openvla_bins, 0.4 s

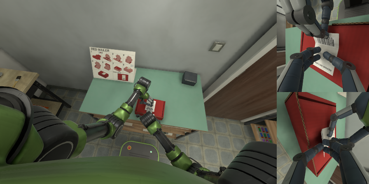R 87 152 880, 20 -33 92, 16 -92 -36, 0, tips 0 -6 145, 12 6 146, -12 7 146. L 93 104 915, 50 68 54, -82 16 56, 5, tips 0 9 143, 12 -13 146, -12 -13 147. Base. Camera 935, 0 -49 -87

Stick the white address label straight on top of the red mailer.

128 125 125 128 128 128 11 128 121 129 128 135 129 128 136 129 127 129 130 128 128 128 43 128 131 129 128 128 128 128 128 128 128 128 128
